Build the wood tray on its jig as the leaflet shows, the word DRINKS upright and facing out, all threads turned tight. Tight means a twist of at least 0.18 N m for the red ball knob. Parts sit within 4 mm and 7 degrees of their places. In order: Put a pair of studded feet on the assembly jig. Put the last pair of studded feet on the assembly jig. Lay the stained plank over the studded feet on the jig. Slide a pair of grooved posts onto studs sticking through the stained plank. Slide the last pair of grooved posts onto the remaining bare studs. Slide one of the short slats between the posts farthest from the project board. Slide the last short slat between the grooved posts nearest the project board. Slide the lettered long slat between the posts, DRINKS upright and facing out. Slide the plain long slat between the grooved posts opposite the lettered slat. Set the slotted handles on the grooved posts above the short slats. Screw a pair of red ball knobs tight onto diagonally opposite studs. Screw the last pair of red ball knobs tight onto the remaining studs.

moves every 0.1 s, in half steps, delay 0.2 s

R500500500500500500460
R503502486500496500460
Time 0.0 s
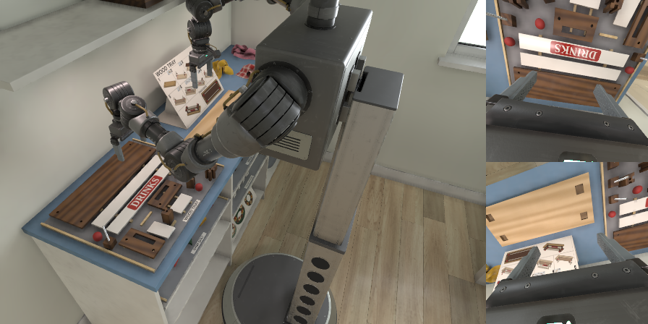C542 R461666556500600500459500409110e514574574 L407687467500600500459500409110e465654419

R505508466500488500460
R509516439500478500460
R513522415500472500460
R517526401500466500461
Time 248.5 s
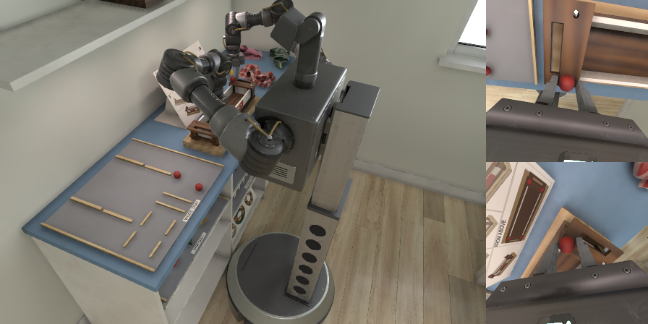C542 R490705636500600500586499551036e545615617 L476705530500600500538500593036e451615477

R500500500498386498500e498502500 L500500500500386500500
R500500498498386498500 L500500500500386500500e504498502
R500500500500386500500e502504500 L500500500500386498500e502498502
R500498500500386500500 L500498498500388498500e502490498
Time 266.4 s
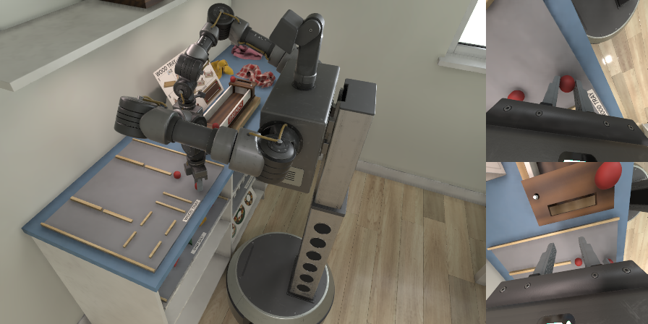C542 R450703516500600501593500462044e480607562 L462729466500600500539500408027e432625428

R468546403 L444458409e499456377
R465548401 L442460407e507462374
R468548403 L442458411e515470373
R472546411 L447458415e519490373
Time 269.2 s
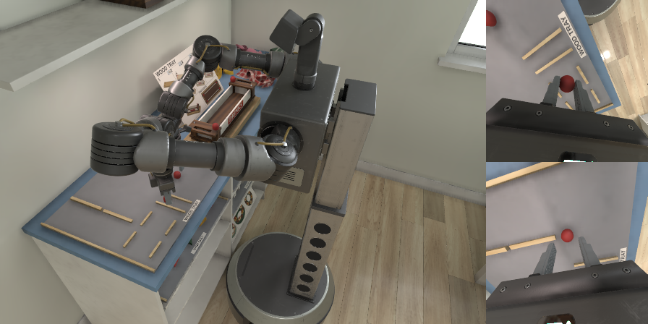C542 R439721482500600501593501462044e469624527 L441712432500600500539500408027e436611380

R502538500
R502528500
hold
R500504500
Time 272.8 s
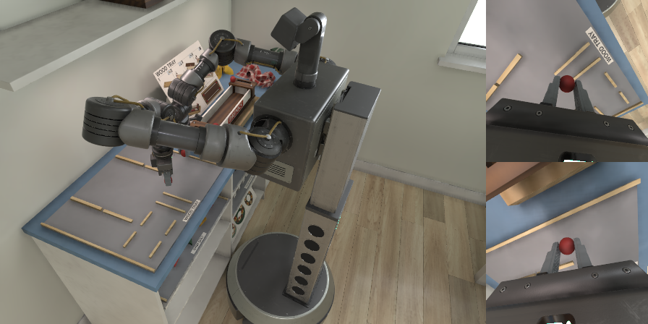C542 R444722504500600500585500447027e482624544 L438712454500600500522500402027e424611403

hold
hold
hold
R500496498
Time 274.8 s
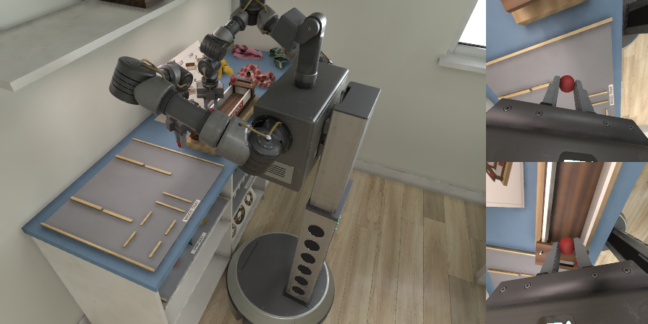C542 R471698550499600500600501509027e510600586 L445701498501600499564499423027e430605442

R556492595500462498500 L519474606502468502500
R554492593500462500500e583508559 L517476606502468500500
R556492593500462500500e587518560 L517476606500468500500
R556494595502462500500 L517480600500468500500
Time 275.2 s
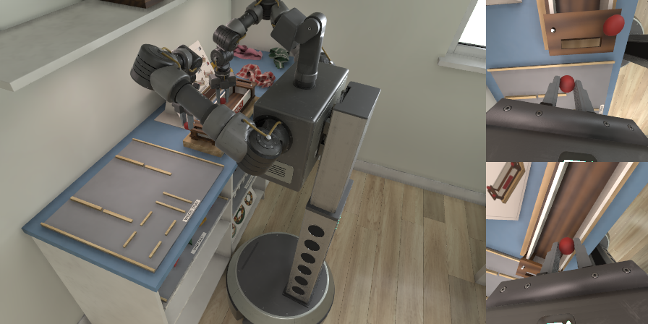C542 R482697570500600499594500535027e526599599 L448696520500600500580500440027e439605460

R554494595502464500500 L514496573502474502500
R554492593502464500500 L506514543502472502500
R554492591502462498500 L501516516502442500500e510518519
R554490591502462498500 L498508504500408500500e503510506
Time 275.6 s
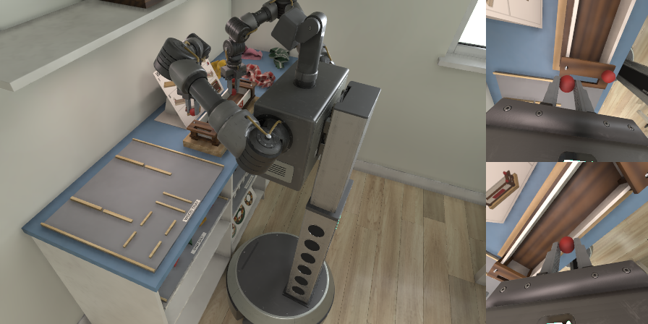C542 R494696590499600499581501559027e544602610 L452693538500600499591500459027e451607477

R554492591500462500500 L498500500500392500500e500502500
R556492595500462500500 L500500500500388500500e500500500
R556494595502462500500 L502500500500386500500e498500498
R550496589502464500500 L500498498500386500500e498500500
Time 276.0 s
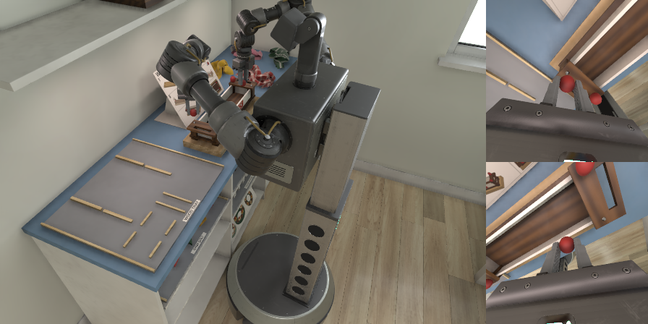C542 R505694609500600499562501579027e561605616 L451695540500600500598500522027e453610480

R537508561502470498500 L500500498500386500500e500498500
R521520534502468498500 L498500498500386500500e500500500
R507518515502442500500e503520506 L498500498500386500500e500502500
R501508506500412500500e502512504 L498500500500386500500e500500498
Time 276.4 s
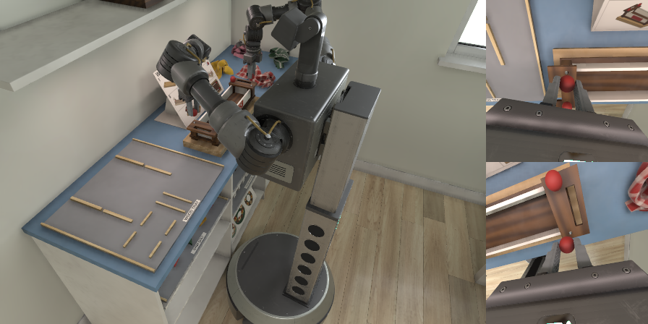C542 R514695625500600499541501591027e572607618 L452695540500600500550500587027e452609479

R500500500500396500500e498498500 L500500500500386500500e500498500
R498498498500392500500 L502498498500386500500e498502500
R498498498500390500500e500502500 L500498498500386500500e498502498
R500500498500392500500 L498500498500386498500e500496498
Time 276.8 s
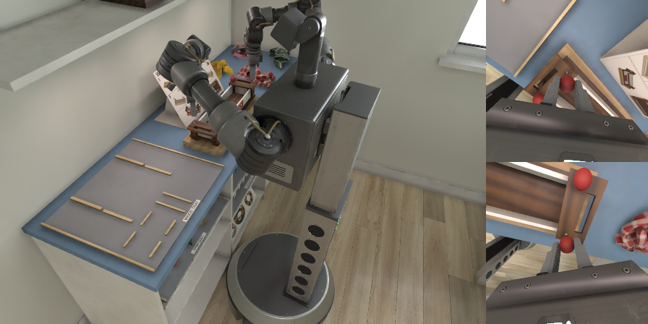C542 R515696626500600500480500598027e573609618 L451695540500600500470500596027e452610479

R500500500500392500500 L500500500500386498500
R500500500500398500500 L500500500500386500500e498502500
R500500500500434500500 L500500500500386500500e502496500
L500500500500384500500e502496500
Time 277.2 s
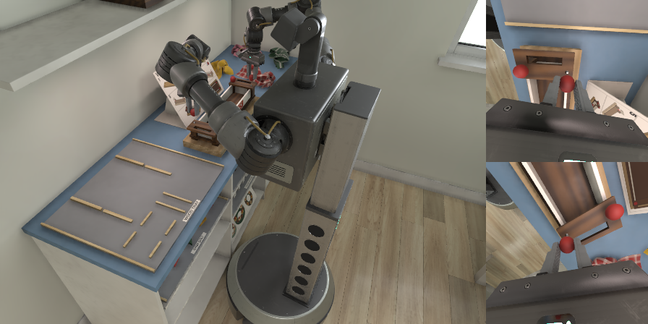C542 R515696626500600500417500556027e572609618 L452695540501600500410500544027e452610479

L500500500500386500500e500500500
R500500500500500500500 L500500500500394500500
L500500498500432500500
L500500498500474498500
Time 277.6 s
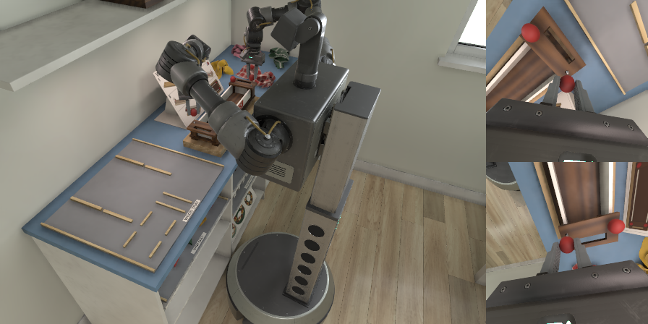C542 R515696626500600500408500538027e572608618 L451695540500600501407500464027e452610479

R500498498
hold
L500498500500500500500
hold
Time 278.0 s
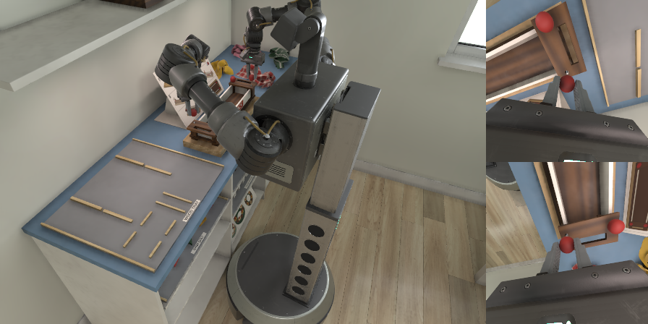C542 R515696626500600500407500538027e572608618 L451695540500600501416501445027e451611479

L500500500
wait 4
R500514500 L500514498500498502500
R500528500502498500500e497526508 L502530498
R500532500e499532510 L502534498
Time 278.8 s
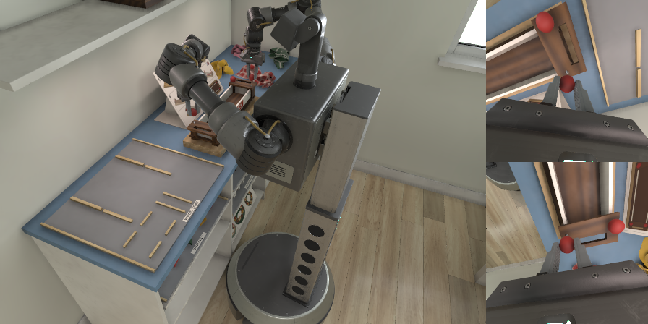C542 R515696626500600500407500538027e572608618 L451695540500600500416501445027e451611479

R500526500e499526508 L500530498
R500522500 L500524498
R500518498 L500520498
hold
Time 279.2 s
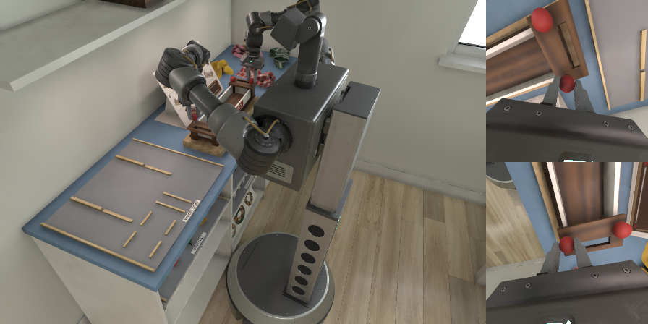C542 R515702626500600501407500537027e572613620 L452701539500600500417500445027e450615480

R500510500 L498504502
hold
hold
R500498500 L500496500
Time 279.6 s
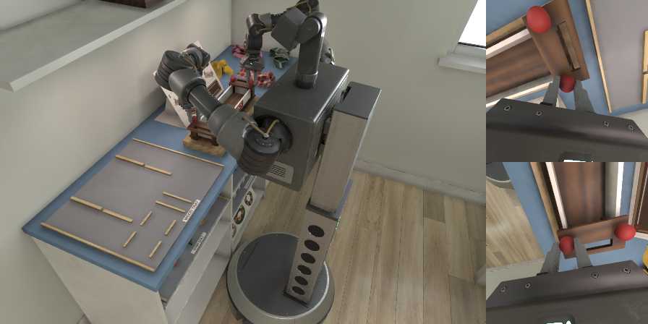C542 R515704626500600501407500537027e572614620 L452704539500600500417500445027e450617480

R500494498 L500490498
R500498498 L500496498
R500504498 L502506498
R500506498 L502508498
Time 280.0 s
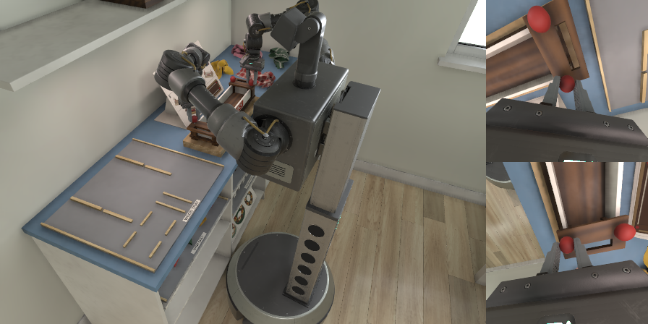C542 R515704626500600501407500537027e572614620 L452703539500600500417500445027e449616479

hold
R500506500498500500500
hold
hold
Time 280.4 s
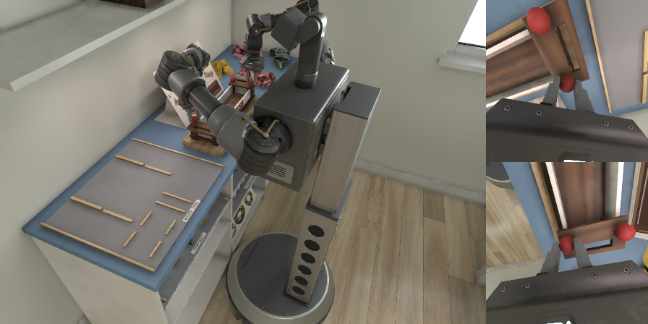C542 R515704626500600501407500537027e571614620 L452704539500600500417500445027e449617480

R502498500 L498494502
R502494502 L496490504
R502498502 L498496504
R502504502 L500508502
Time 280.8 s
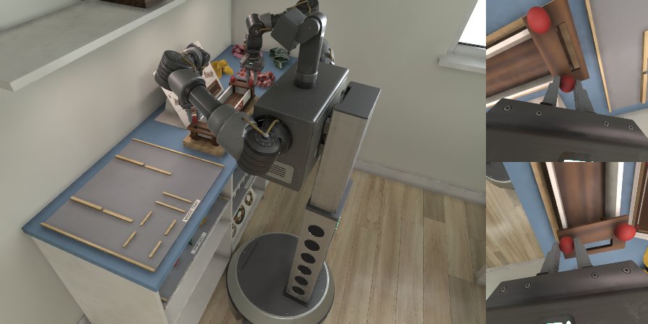C542 R515704626500600500407500537027e572614620 L452703539500600500417500445027e449617480

R502506500
hold
hold
hold
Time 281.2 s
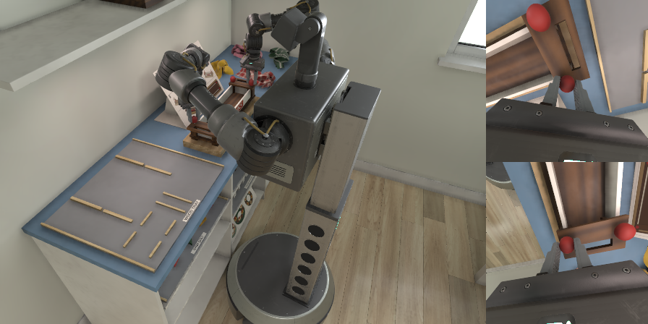C542 R515704626500600500407500537027e572615620 L451704539500600500417500445027e450617480

hold
R502488500 L500484500e503482494
R500472500 L500466498
R500456500 L502456498
R500452498 L504458496
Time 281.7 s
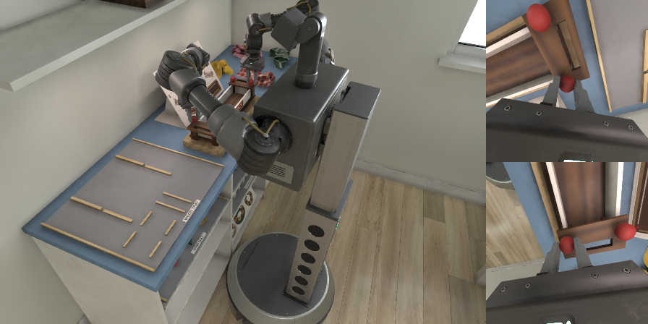C542 R515704626500600500407500537027e572614620 L451704539500600500417500445027e450616480

R502466500 L502474496
hold
hold
hold
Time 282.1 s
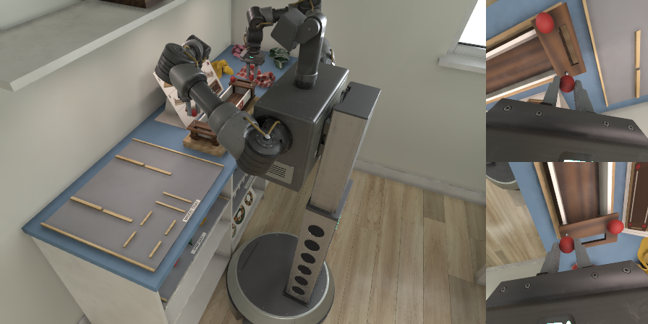C542 R515696626500600501407500537027e573611619 L452695539499600501417500445027e451611479

hold
hold
R502498498
hold
